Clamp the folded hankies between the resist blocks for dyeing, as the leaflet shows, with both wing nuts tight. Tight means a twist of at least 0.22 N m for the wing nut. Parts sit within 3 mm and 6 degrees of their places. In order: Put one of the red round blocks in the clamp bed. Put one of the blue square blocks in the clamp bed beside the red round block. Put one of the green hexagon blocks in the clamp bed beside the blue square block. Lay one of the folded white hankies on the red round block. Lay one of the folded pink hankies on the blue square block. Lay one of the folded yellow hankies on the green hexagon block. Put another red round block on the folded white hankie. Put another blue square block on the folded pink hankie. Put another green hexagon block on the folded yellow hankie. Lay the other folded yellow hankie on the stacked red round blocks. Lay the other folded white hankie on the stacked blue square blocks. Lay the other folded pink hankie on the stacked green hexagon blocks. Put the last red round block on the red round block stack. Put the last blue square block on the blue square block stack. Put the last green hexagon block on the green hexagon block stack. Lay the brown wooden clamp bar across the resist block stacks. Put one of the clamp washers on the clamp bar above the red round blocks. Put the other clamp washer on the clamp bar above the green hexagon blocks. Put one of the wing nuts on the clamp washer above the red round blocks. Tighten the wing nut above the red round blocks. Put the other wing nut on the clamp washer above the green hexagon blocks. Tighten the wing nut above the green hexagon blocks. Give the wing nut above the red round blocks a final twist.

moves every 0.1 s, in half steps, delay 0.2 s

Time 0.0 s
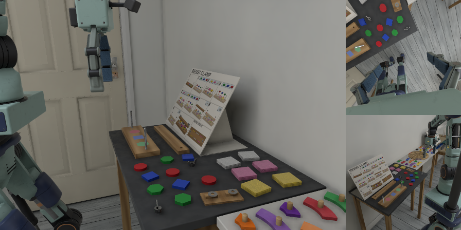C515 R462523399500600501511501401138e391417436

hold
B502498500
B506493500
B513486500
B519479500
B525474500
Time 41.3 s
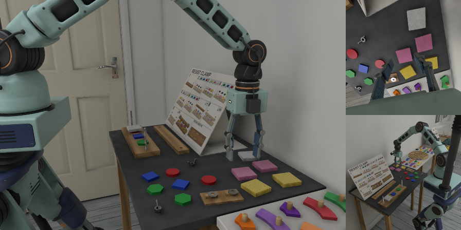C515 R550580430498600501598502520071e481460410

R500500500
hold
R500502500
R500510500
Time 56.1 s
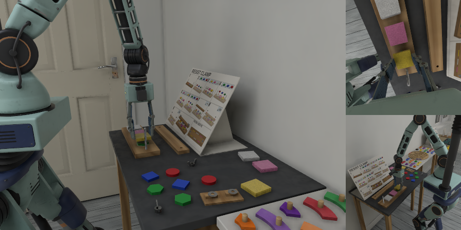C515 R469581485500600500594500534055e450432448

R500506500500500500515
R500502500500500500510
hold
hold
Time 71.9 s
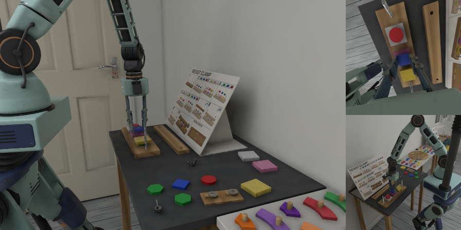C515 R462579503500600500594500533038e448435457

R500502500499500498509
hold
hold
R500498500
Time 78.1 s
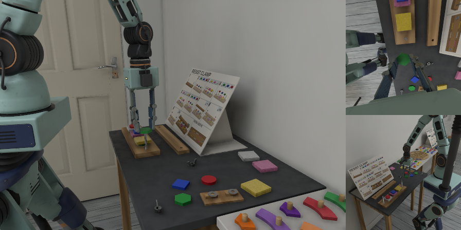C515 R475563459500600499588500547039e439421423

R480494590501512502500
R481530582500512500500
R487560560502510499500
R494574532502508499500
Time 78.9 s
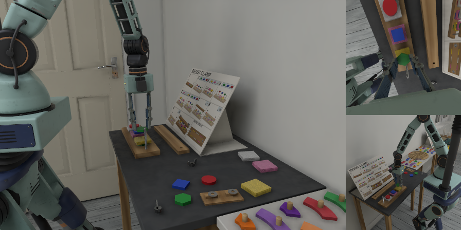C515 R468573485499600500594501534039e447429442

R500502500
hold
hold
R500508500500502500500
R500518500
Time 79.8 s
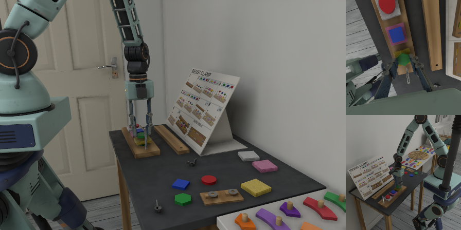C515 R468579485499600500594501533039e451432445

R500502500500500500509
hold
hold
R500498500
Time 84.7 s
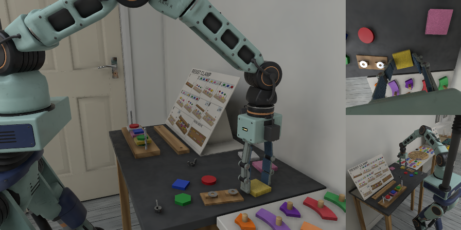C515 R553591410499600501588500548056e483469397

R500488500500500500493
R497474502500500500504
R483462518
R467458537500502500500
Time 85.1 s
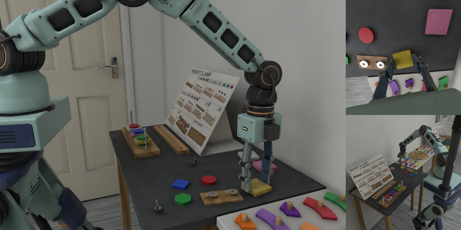C515 R553590410500600501588500548055e483469397

R451464561500504500500
R436478578
R429488582500504503500
R428490584501504502500
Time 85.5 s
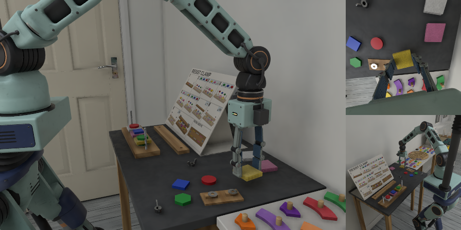C515 R547582417500600501588499547055e479458400

R429492582
R429492582501502502500
R429492582501504502500
R429490582
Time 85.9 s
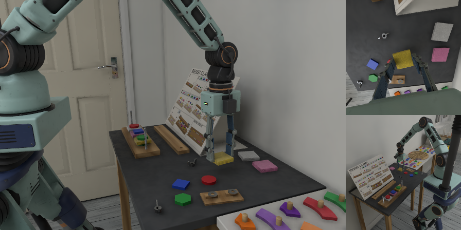C515 R531579435500600501589499545055e473448409

R429490582500504500500
R428492584
R428492584500502503500
R429492582500502503500
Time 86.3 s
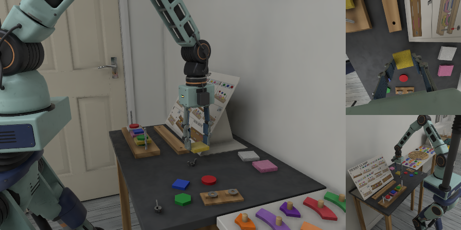C515 R516577453501600501591499542055e467441420

R429490582501504502500
R429490582
R430492584501504502500
R429492585
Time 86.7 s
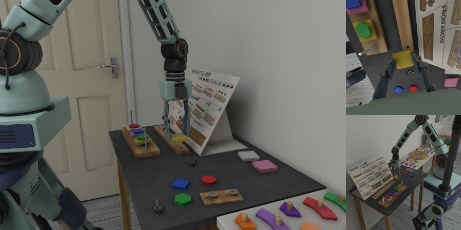C515 R500576471500600500592500540055e461436432

R429490582500504500500
R429490582
R429492582500502500500
R430492584501502502500
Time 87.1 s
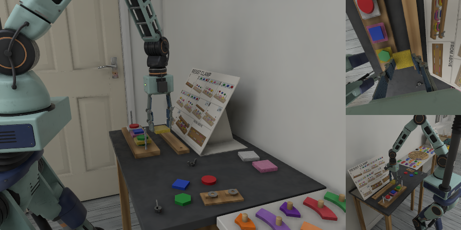C515 R484574489500600500593500537055e455434443

R429492582501504502500
R428492581
R433496577
R443500567500502500500
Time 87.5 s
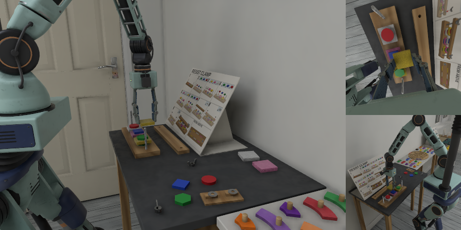C515 R468572506500600500594500535055e449434454

R463508547503504500500
R481512524
R493510508
hold
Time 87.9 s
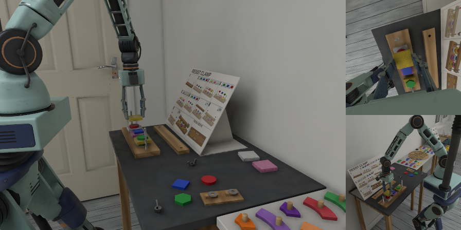C515 R456572520500600500594500533055e444436463

hold
hold
R500508500
R498518501
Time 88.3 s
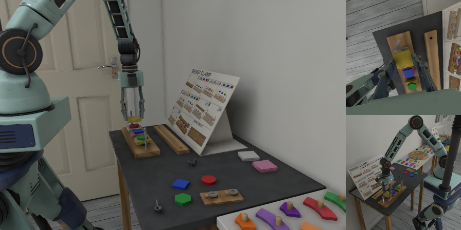C515 R455573521499600501594500533055e444437464

R498524501497500500500
R500524500
R500516500
R500508500502500499515
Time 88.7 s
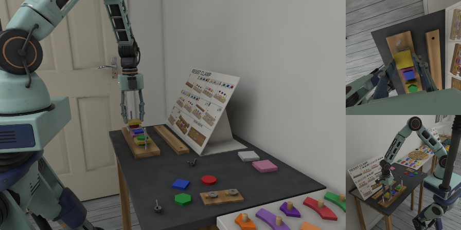C515 R455577522499600499594501533055e445439466

R500502500502500499510
hold
hold
R500498500
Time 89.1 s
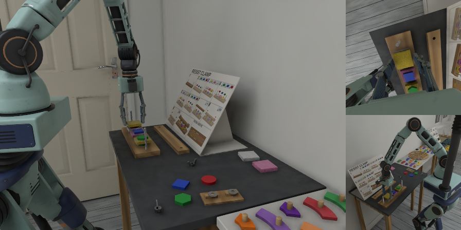C515 R455579522500600500594500533066e445440467

R500488500
R502478499500500500505
R512474489
R523476478500502500500
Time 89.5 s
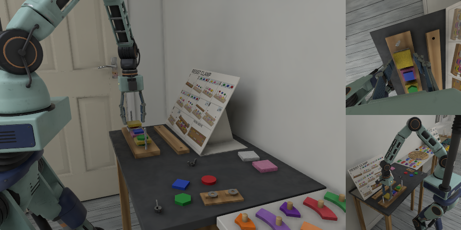C515 R455577522500600500594500533066e445439467

R543480461498504501500
R561484445498504501500
R573486434500504500500
R576488431500504500500
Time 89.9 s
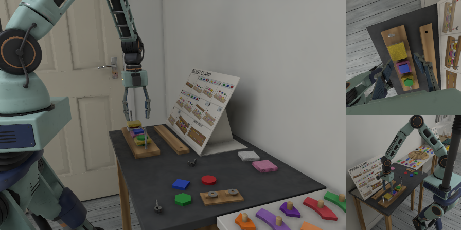C515 R462572515500600499595500531071e445436461

R578488427500506500500
R578488427500506500500
R578488427500506500500
R578488430500506500500
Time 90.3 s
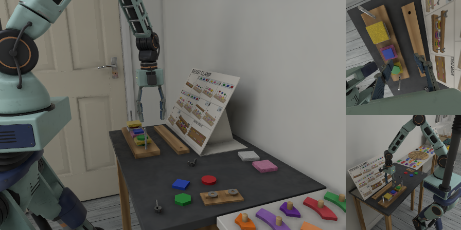C515 R479569500500600500596500528071e451434450

R578488430
R576488428499504498500
R578488427499506498500
R576486428498506501500
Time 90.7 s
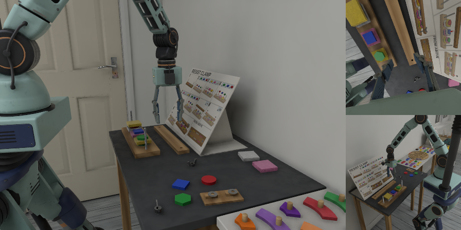C515 R496567485499600501597500525071e456433439

R576484428500506500500
R578484430499506498500
R581486435499506498500
R587492440500506500500
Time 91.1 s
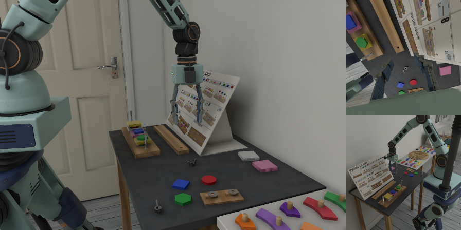C515 R513563469499600501598501520071e460435430

R590504450500506500500
R596514461499506498500
R599522469499504498500
R599530476499504498500
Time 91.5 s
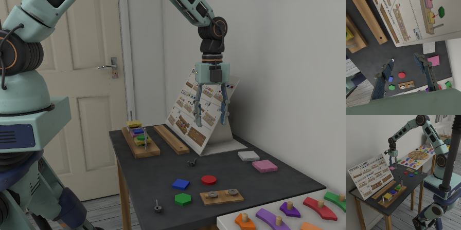C515 R532563458499600501599501516071e468441423

R594542490500506497500
R584550505500506497500
R566558521
R545558534500504497500
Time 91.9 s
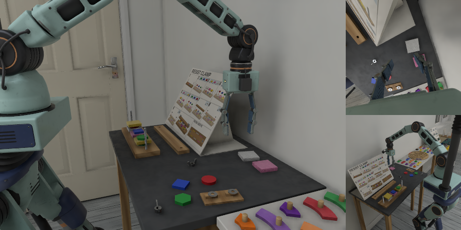C515 R553570454499600501599501512071e480457423

R525546531
R510532520
R502514509
R501504504
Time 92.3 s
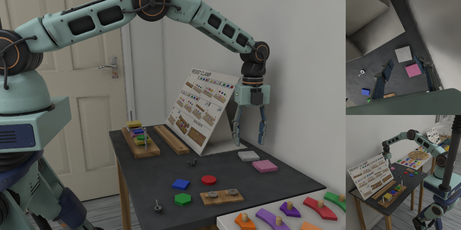C515 R561581459499600501600501510071e487474429

hold
hold
hold
hold
R500508500
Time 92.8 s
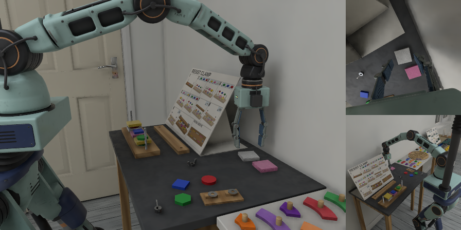C515 R562582460500600501600500510071e488475430

R500518500
R500532500
R500538500
R500530500
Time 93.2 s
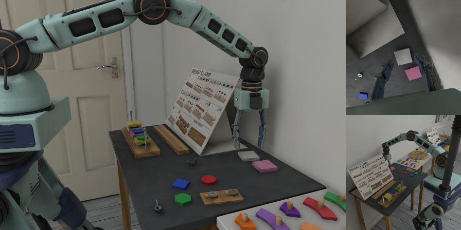C515 R562585460500600501600500510071e488476430

R500516500
R500508500
R500506500
hold
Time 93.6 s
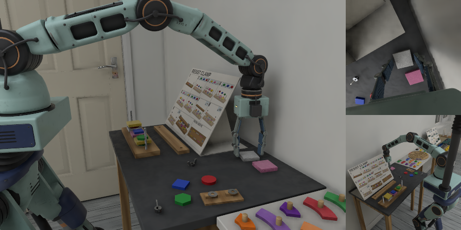C515 R561590460500600501600500510071e489480430

hold
R500500500500500500479
hold
hold
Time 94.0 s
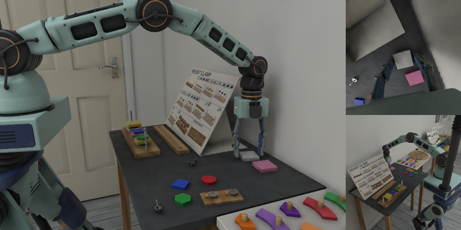C515 R562591460500600501600500510070e489480430

hold
R500496500
R500486500
R497474500500500500493
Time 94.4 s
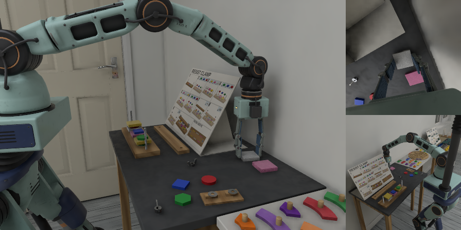C515 R562591460500600501600500510055e489480430

R490456493500500500504
R476440485500498500500
R456428478500496500500
R435428473498494501500
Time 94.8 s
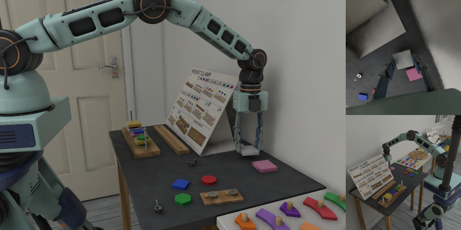C515 R560584459500600501599500510055e488475429

R419434478498494501500
R408446486500494503500
R400464500500494503500
R397476512500494503500
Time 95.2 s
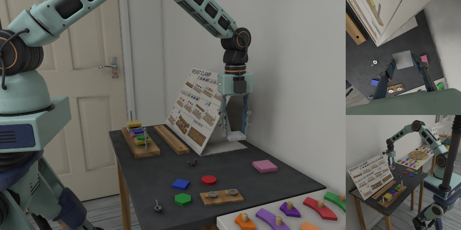C515 R545569454501600501599498514055e478454424

R398484531500494503500
R403488547500492503500
R407498559500492503500
R412504566500494503500
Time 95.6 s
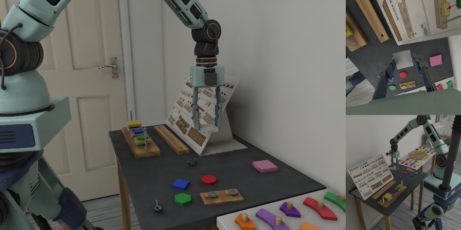C515 R524564458501600501598499518055e465439423

R416510568500494500500
R416512568500494500500
R415512566501494502500
R413512567501494502500
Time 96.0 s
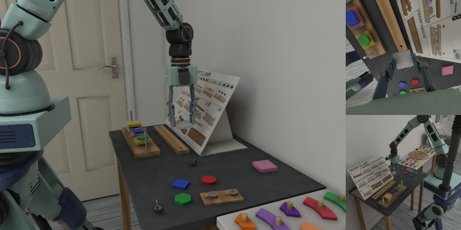C515 R504565472501600500597499523055e458433430

R415512566500494500500
R416514565500494500500
R416516565501494502500
R416516565501494502500
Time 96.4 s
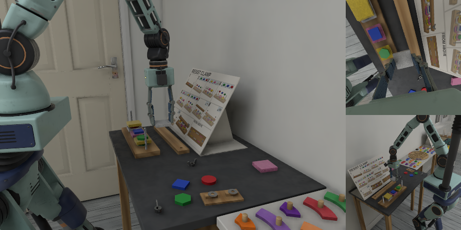C515 R485568486501600500596499528055e452430439

R421516558501494502500
R429516552500494500500
R451514539
R472512523
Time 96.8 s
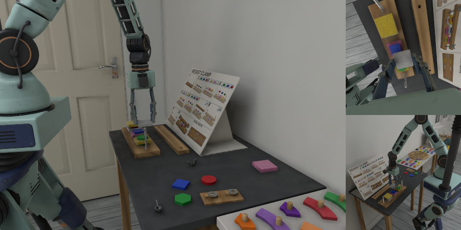C515 R468571499501600500595499532055e447431449

R487506510501500502500
R497502502
hold
hold
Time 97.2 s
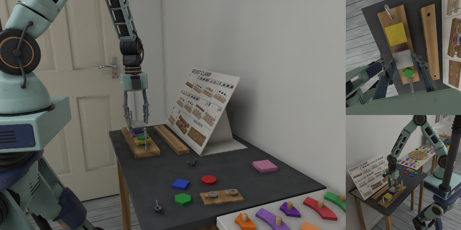C515 R462573503501600500594500533055e445432454

R500508500
R500518500
R501524502
R500524500
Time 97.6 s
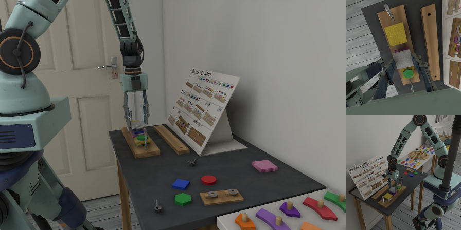C515 R462574503500600500594500533055e445432454

R498516501
R500508500500500500514
R500504500500500500510
hold
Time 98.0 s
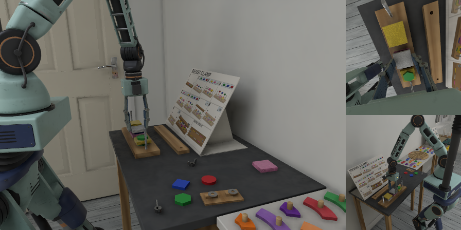C515 R462578503500600500594500533055e447435457

hold
hold
hold
hold
hold
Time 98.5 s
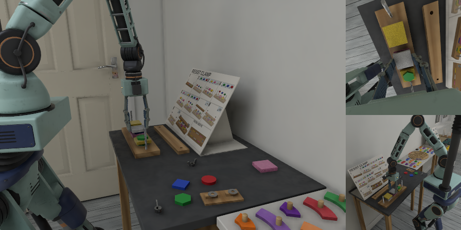C515 R462579503500600500594500533061e447435457

R500496500
R500486500
R502478499500500500505
R511474492
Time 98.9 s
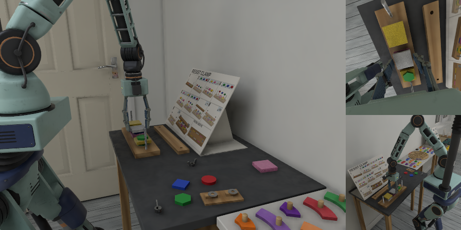C515 R462578503500600500594500533066e447435457

R526474481
R545476464
R565482449500502500500
R579484442501504502500
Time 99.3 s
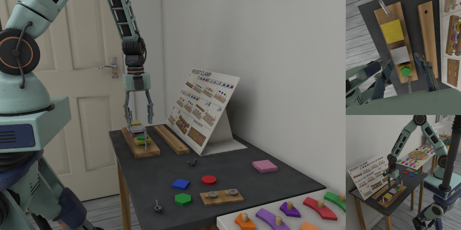C515 R466573500501600500594500533071e446432453

R581484438
R584486435500502500500
R584486435499504498500
R583488438
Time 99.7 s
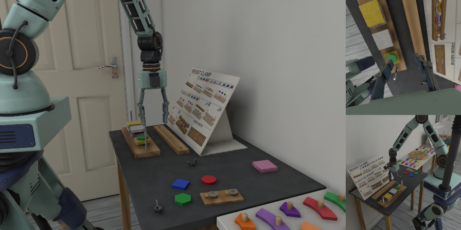C515 R483569488500600501595500531071e451431442

R583488438
R585488437500502500500
R583488438500504500500
R583490438499504498500
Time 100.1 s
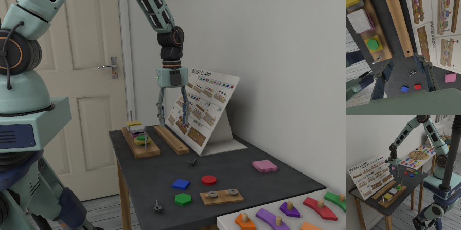C515 R501566474500600501596500529071e457432432

R585492440499504498500
R587500443
R589508446500502500500
R591516452500504500500
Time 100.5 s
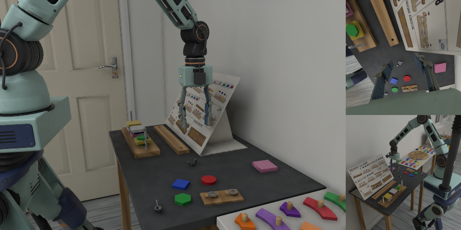C515 R520564461500600501596500527071e463436425

R594522455499504498500
R592530459
R590534463500502497500
R591536465500504497500
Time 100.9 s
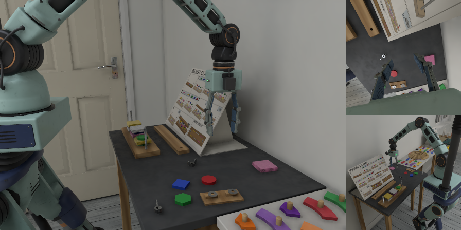C515 R540568451499600501597501525071e473447420

R591538468
R581540472499502498500
R572538476499502498500
R549530486500502497500
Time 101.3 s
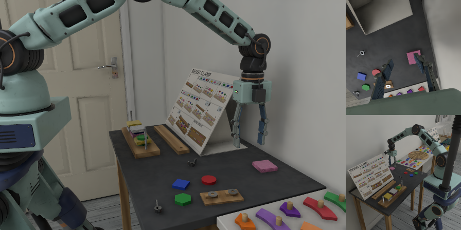C515 R560576444499600501597501523071e484464418

R528520491
R513510498
hold
hold
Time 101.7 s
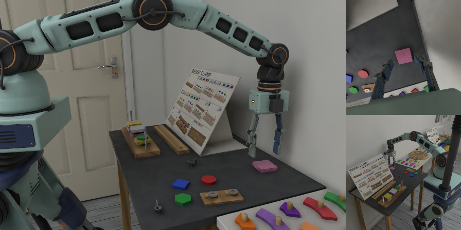C515 R569582441499600501598501522071e490480420

hold
hold
hold
R500508500
R500518500
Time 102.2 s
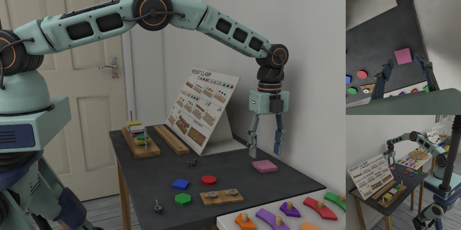C515 R569582441500600501598500522071e490480420

R499532498
R500538500
R500532500
R500518500
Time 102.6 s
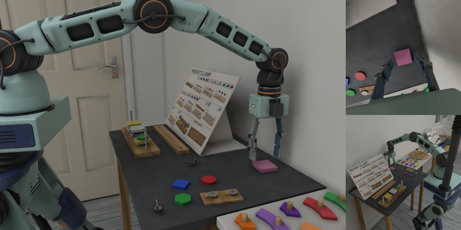C515 R569586441500600501598500522071e490482420

R500508500
R500504500
R500502500
R500500500500502500479
